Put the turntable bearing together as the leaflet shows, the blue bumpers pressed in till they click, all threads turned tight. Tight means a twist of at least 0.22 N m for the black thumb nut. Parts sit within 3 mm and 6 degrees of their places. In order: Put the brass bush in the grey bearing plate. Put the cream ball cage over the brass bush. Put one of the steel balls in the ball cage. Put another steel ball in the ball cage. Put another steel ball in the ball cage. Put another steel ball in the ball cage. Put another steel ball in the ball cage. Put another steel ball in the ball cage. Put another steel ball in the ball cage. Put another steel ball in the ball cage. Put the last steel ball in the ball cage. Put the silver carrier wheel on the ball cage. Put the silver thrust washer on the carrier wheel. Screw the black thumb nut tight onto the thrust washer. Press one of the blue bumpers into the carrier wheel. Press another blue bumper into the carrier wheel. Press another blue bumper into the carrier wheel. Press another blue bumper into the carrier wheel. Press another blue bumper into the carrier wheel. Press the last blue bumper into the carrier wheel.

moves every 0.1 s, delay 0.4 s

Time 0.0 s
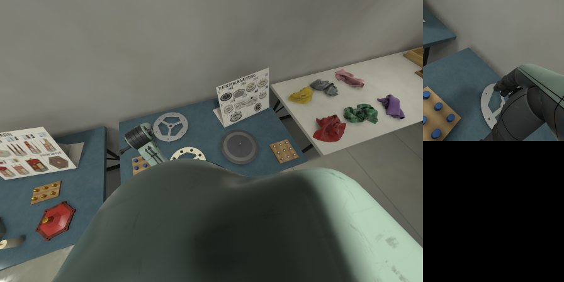C562 R412670336500600500453500588116t519487648i527625649m505626650r484626645e478662260

hold
Rm500498500
Ri497500500m500477498r500488501
Ri495500500m501448482r500451492
Ri493500499m502436455r502430465
Rm502454450r503440438
Rm502480464r504472445
Rm501495486
Rm500498492r500500491
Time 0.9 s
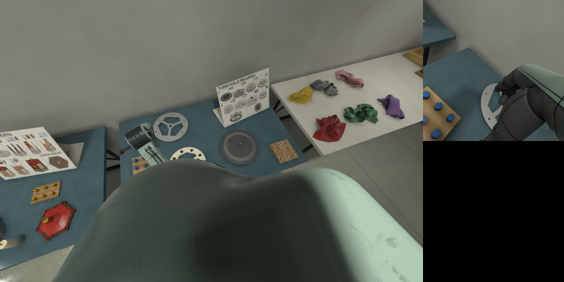C562 R412670336500600500453500588099t519487648i523624649m506585640r483592643e478662260

Ri500501500m500500494
R500506494t500503501i500497500m500500496
R501516486t500507501i500494500
R502525477t500510501i500491500
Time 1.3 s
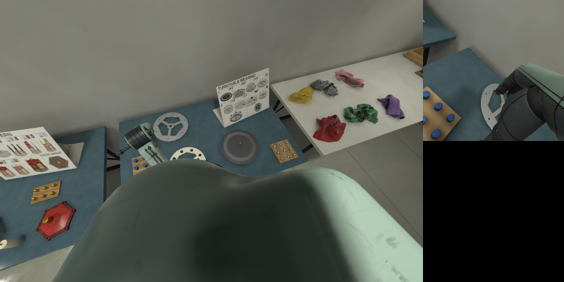C562 R412669336500600500453500588081t520487647i520621650m508553595r487548581e478662260

R502532470t500511500i500490500
R502535468t500510500i500490500
R502535468t500510500i500489498
R501531472t500510500i500489492
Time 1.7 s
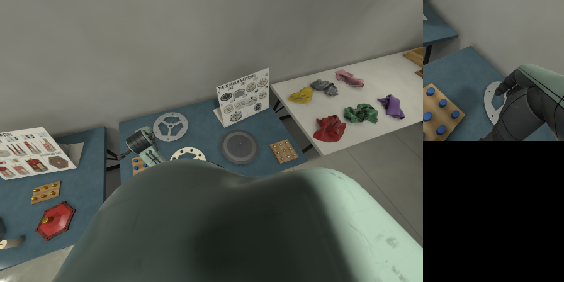C562 R413674332500600500453500588073t520492649i520616650m508553590r487548580e480663256

R501524478t500510495i501490486
R501515487t501511488i502491483
Rt501510484i502492488
R500501500t501507487i501491495
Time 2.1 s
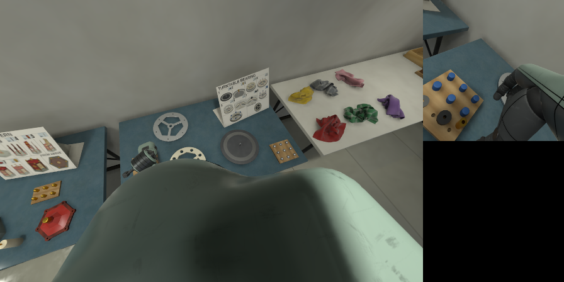C562 R413690318500600500453500588053t520505649i520601649m508553590r487548580e492664244

Rt501507491i500496499
Ri500496500
Ri500498500
Rt500502499
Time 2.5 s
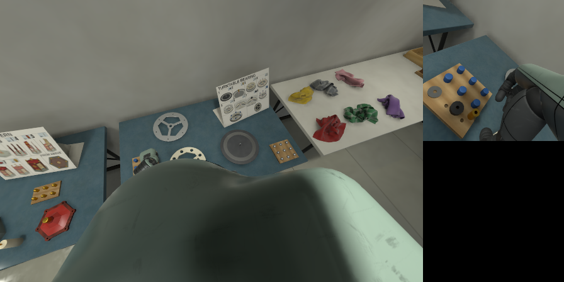C562 R414695313500600500453500588032t521520635i522588631m508553590r487548580e498664240

hold
Rt500504500
Rt500502499i500497499m500500499r500500499
Rt501500500i500500499m500500499
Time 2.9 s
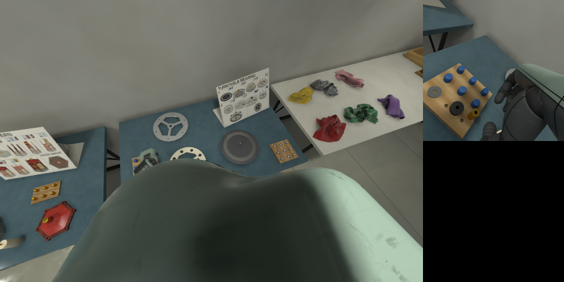C562 R414695313500600500453500588024t522525629i523583631m508553590r487548580e498664240

Rt500501500i500501500m501500500
Rt500500501i500501501m500500501
R499501500500497500500r500500501
R498503501500493500500t500504499i500496499m500500499r500500499
R498505501500489500500t500502500i500499500m500500499r500500501
R498506502500486500500m500500499
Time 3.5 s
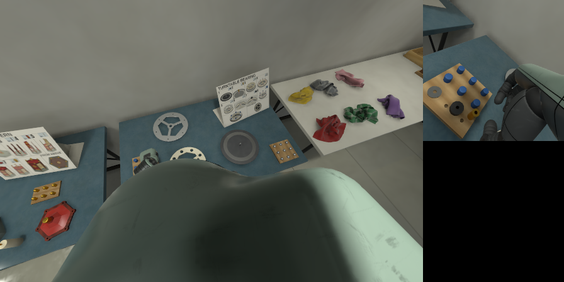C562 R414695313500600500453500588021t522528629i523582630m508553589r487548579e498664240

R497508502500484500500m500500501r500500501
R497508503500483501500
R497507503500483501500
R497508502500483500500
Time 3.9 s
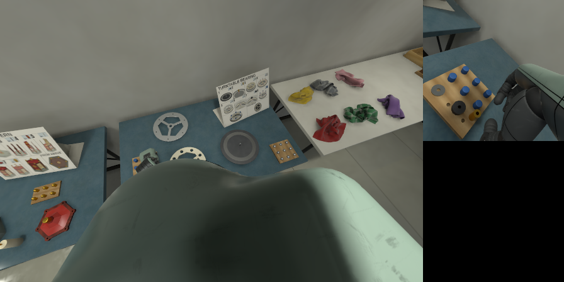C562 R413696314500600500444500583017t522531628i523581630m508553589r487548579e498664239

R497508502500483500500
R497508502500483500500
R497507503500483500500
R497508503500483501500
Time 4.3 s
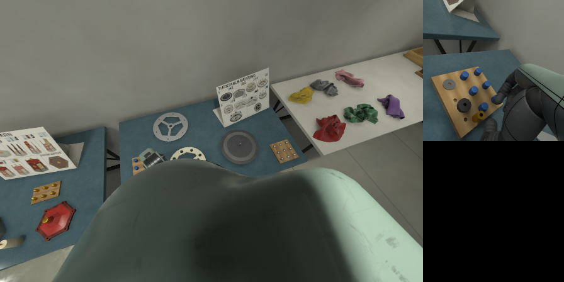C562 R412700315500600500425500566018t522531629i523582631m508552590r487548580e496664240

R497508502500483500500
R497508502500483500500
R497507502499484500500
R497507502499485500500
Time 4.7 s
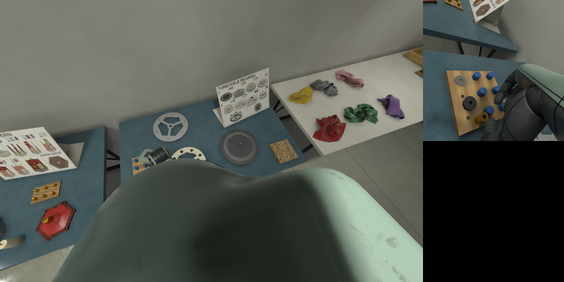C562 R410703316500600500410500543018t522531629i523582631m508552590r487548580e493664242

R498505502500488500500
R499504502500491500500
R500503500500495500500
hold
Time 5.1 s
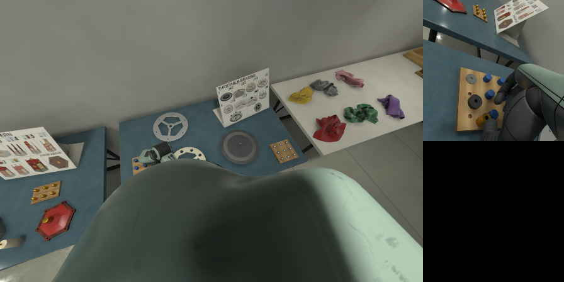C562 R409707317500600500402500518018t522531629i523582631m508552590r487548580e489664248

R500500500
hold
hold
R500508502
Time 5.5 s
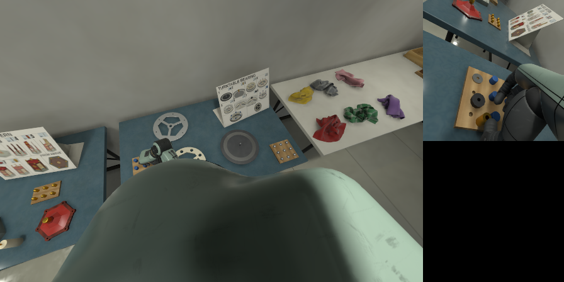C562 R408709317500600500400500503018t522531629i523582631m508552590r487548580e487664251

R500519503
R500523503
R500521502500500500500
R500513500
R500505499
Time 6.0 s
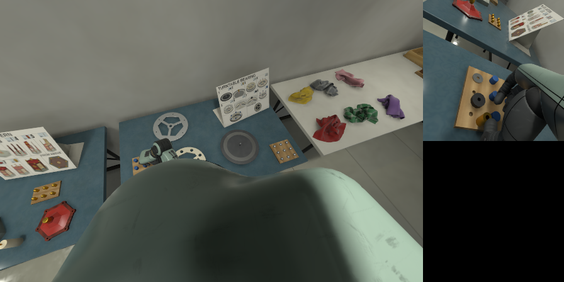C562 R408710318500600500400500504018t522531629i523582631m508552590r487548580e487664251

hold
hold
Rt500501500i500499500
Rt500505500i500496500
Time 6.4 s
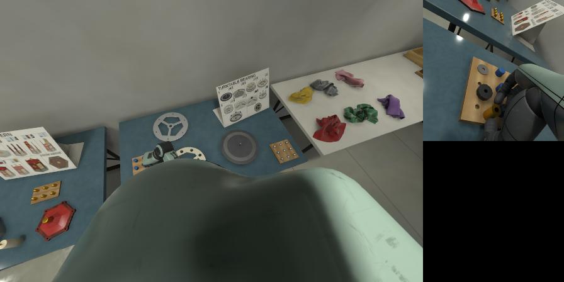C562 R408719318500600500400500504018t522531629i523582631m508552590r487548580e487664251

Ri501495500
Ri501495500
Rt500502500i501495500
Ri500495500
Rt500502500i500495500
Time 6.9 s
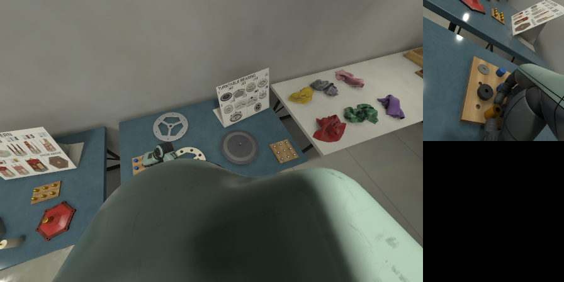C562 R408719318500600500400500504016t522532629i523580631m508552590r487548580e487664251

Rt500503500i500495500
Rt500499499i500499499
Rt501502498i501496498m500500498r500501498
Rt501506496i501494496m500499496r500500496
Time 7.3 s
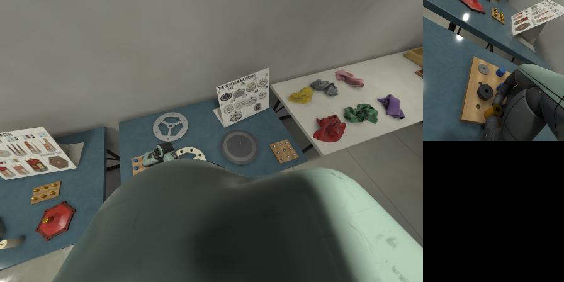C562 R408719318500600500400500504009t522536629i524574631m508552590r487548580e487664251

Rt501509496i502492496
R500499500m500500496r500500496
R500495500t500508498i501492497m500500496r500500497
R500489501m500500496r500500497
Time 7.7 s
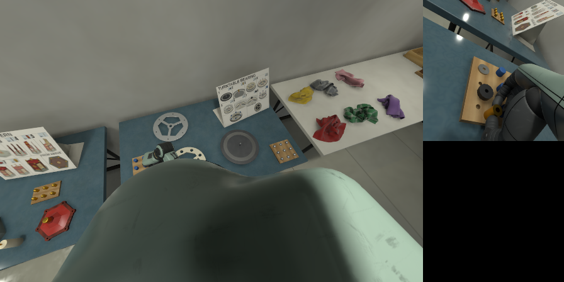C562 R408719318500600500400500504007t522536628i524571630m508552589r487549579e487664251

R511486503500503500500m500500496r500500497
R526487507499508500500
R538491510499513500500i502491496m500500496r500501497
R545495512500516499500
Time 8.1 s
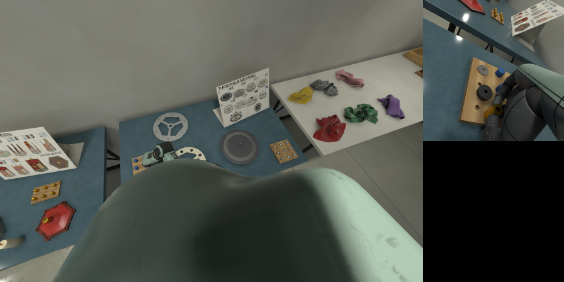C562 R408718318500600500400500504005t522538628i524571630m508552583r487548574e487664251

R548497513500517499500t502508497m500501497r500501497
R549497513500516499500
R548498513500516499500
R548498513500517499500t501508497m500501499r500502499
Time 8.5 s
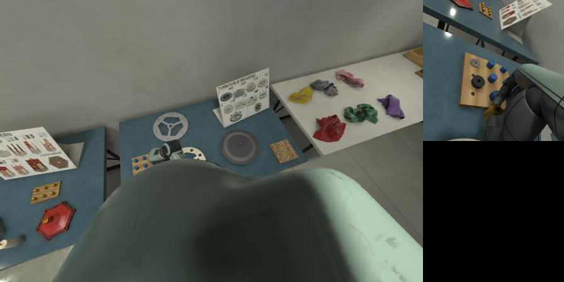C562 R421713322499600499402500518005t522538628i524571631m508552579r487549571e490664247

R549497513500517499500
R548497513500517498500
R548498513500517498500
R549498514501516499500
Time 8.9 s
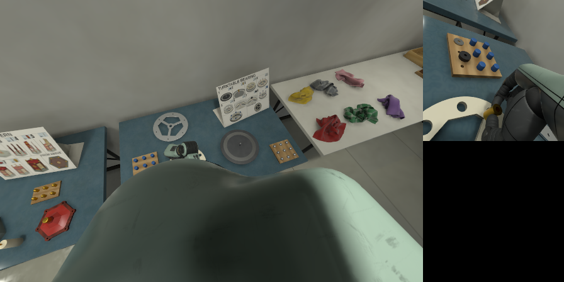C562 R442711328499600499410499543005t523538628i525570631m508553577r487550568e493664238

R549497514501516499500
R548497514500517498500
R548497514500517498500
R549497514500517498500
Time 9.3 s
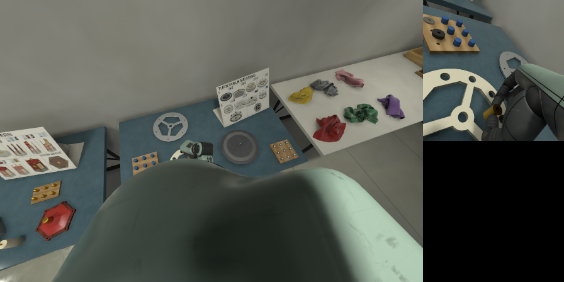C562 R464710334499600499424500565006t522538628i525570631m508554576r487552568e492664233

R549497514500517499500
R548497513500516499500
R549497513500517499500
R549498514500517498500
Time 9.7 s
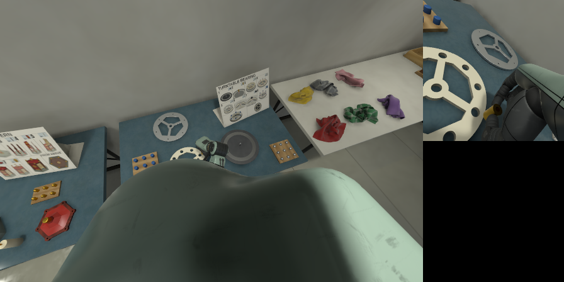C562 R486709340499600500443500582006t522538628i525570631m508554576r487552568e489664234

R549497514500517498500
R548497514500517499500
R548497514500517499500
R548497514500516499500
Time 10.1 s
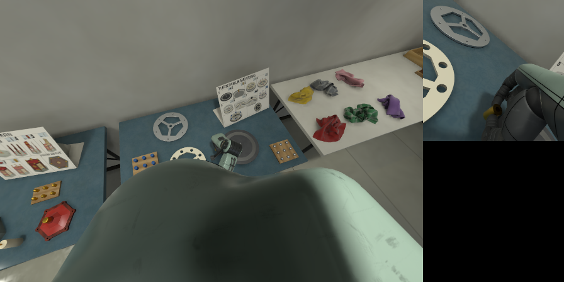C562 R507708346499600500466500594006t522538628i525570631m508554576r487552568e489664240

R545497513500515499500
R540497511500514499500
R531498509500511499500
R521498506500507499500
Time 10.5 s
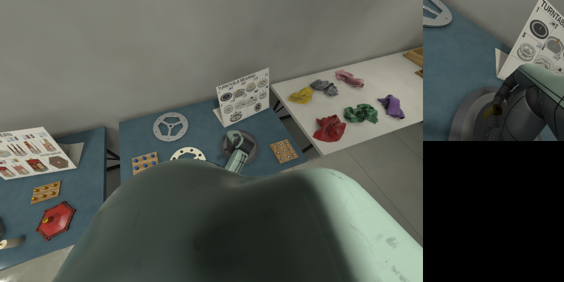C562 R529706352499600500491500600006t522538628i525570631m508554576r487552568e493664248

R512499503500504499500
R504499502500502499500
hold
hold
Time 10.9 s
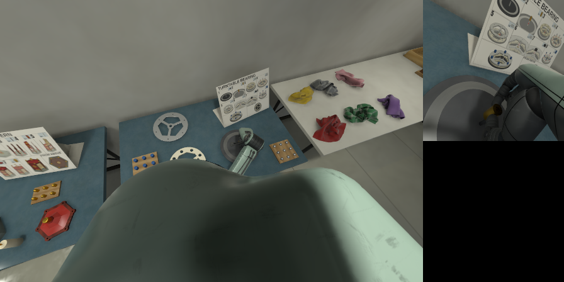C562 R545705356499600500509500600006t522538628i525570631m508554576r487552568e499663256

hold
R499501500502500499500
R498504499504500498500
R498505498505500497500
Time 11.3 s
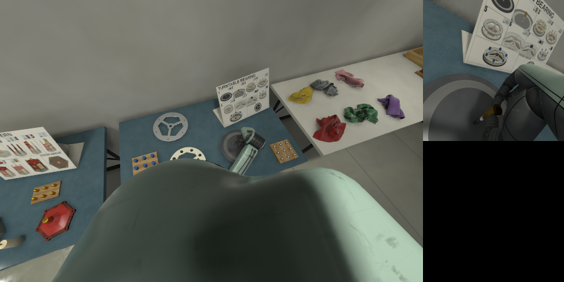C562 R547705357500600500512500599006t522538628i525570631m508554576r487552568e500663257

R498505499505500498500
R499505500
R500505500
R500505500
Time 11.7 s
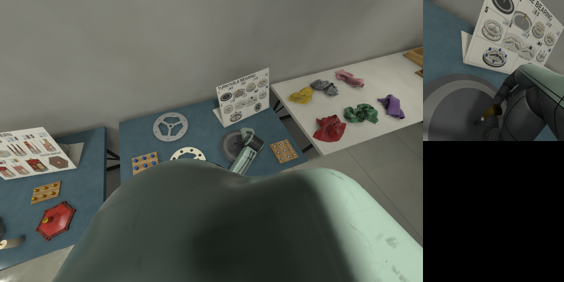C562 R546706357502600503512496599006t522538628i525570631m508554576r487552568e498663255

R500505500
R500505500
R500505500
R500505500
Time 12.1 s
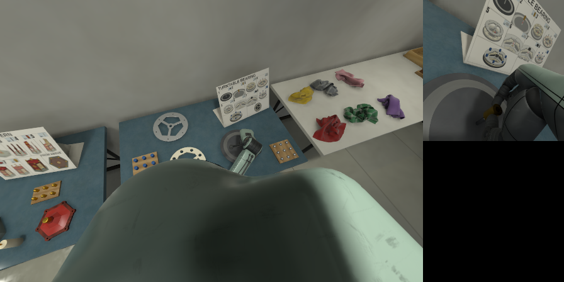C562 R546709357503600507512493599006t522538628i525570631m508554576r487552568e497664252

R500505500
R500505500
R500504500
R499504500
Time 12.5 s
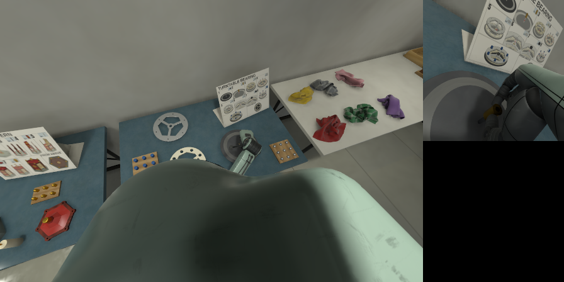C562 R546711357503600507512493599006t522538628i525570631m508554576r487552568e497664252

R499505500
R500505500
R500505500t502507498i501491495
R500505500
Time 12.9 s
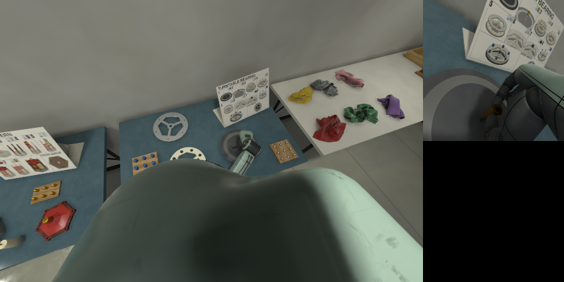C562 R546713357503600507512493599006t522538628i525570631m508554576r487552568e497664252

R500505500
R500505500
R499505500
R499504500
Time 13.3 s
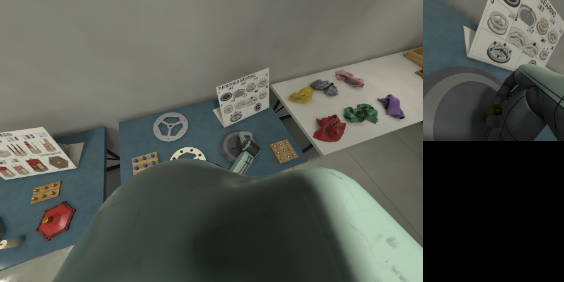C562 R546716357503600507512493599006t523537629i524570631m508554576r487552568e496664252

R499504500
R500505500
R500504500
hold
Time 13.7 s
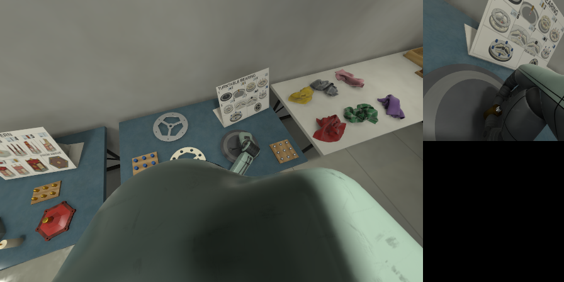C562 R546718357503600507512493599006t523537629i524570631m508554576r487552568e496664252

hold
R499503499t501504499i501496498
R499504499t500500501i500499500
R499503500t500499500i500501500
R500501500t500499500
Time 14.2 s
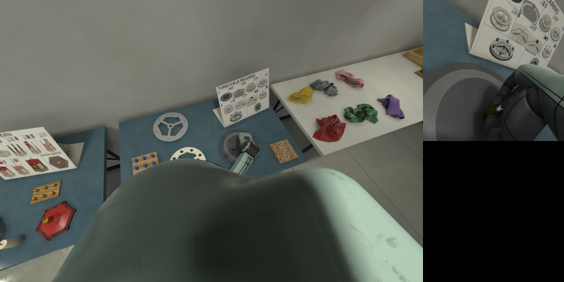C562 R547719357503600507512493599006t523537629i524570630m508554576r487552568e497664252

Rt500499499
R500497500t500498500i500501500
R500488500t500494501i499505500m500500501r500500501
R499479499500499500500t500491501i499512499m500499506r500498505
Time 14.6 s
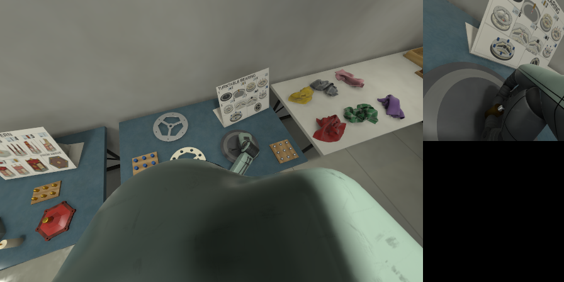C562 R546720357503600507512493599008t523536629i524572631m508554576r487552568e496664252

R492477497500496500500t499490501i498513499m500498509r500499506
R485480495499491500500t499491502i499512500m500498509r500499506
R478488492499487499500t497493505i498509503m500500507r500499506
R473497491499484499500t499496503r500498505
R471502490498483500500t499499500m500501503r500499504
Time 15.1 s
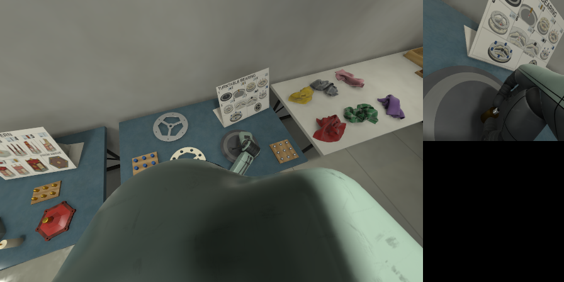C562 R546715357503600507511493599017t523530629i523577631m508553578r487551569e496664252

R471502489498483500500t501501498
R471501490499483500500
R471502490499482500500
R471502489498482500500
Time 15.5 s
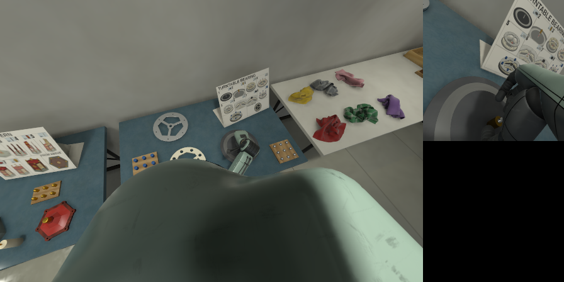C562 R537709353504600507493494600033t521520634i521591633m508552588r487549577e494664249

R471502490498483500500
R471502490498483500500
R471502489499483500500
R471502489499483500500
